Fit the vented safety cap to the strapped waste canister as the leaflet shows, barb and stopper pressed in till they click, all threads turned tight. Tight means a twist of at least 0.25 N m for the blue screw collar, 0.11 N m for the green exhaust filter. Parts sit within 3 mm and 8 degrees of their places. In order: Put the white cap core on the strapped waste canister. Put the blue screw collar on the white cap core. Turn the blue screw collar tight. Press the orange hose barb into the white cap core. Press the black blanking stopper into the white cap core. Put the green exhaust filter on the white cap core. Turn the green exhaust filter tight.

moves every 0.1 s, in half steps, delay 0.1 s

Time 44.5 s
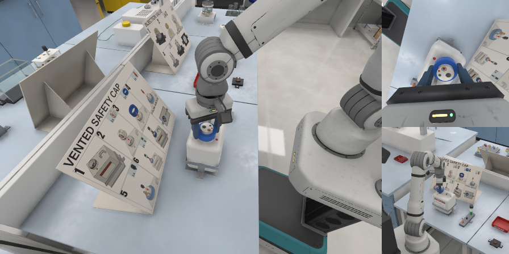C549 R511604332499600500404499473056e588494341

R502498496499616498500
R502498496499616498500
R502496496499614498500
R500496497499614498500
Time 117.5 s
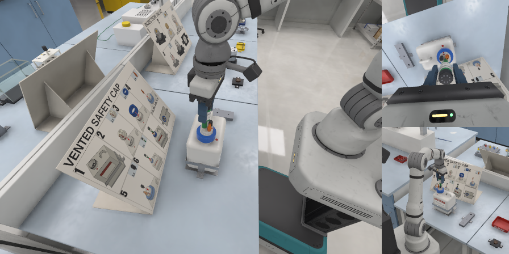C549 R510584332500600500481500402038e595491341

R501500502499392498500
R500500500500390500500
R500500500500390500500
R502498499500390500500
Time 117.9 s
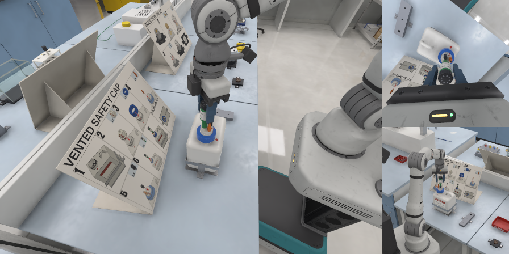C549 R510584333500600500547500412038e595491342

R500500500500392500500
R500500500498392501500
R500500500500390500500
R500500500500390500500
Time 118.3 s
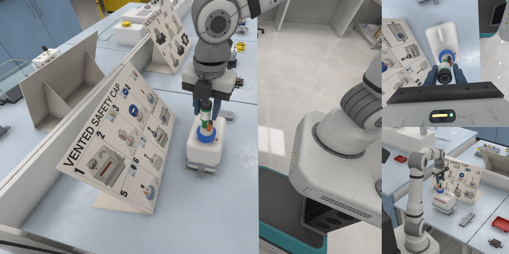C549 R510584333500600500598500480038e595491341

R500500500500414500500
R500500500500456500500
R500498500
hold
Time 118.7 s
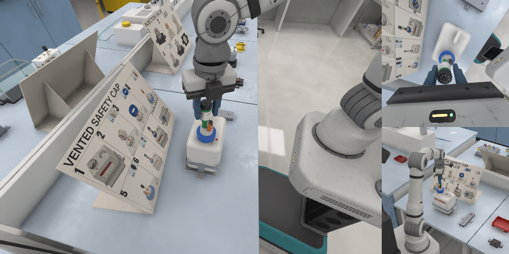C549 R510584333500600500596500529038e595491341

R500500500500502500485
hold
R500500500
hold
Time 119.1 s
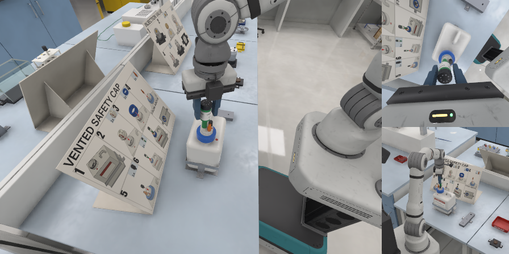C549 R510584332500600500596500529033e595491341

hold
hold
R503498500500524500492
R503498500500566500500
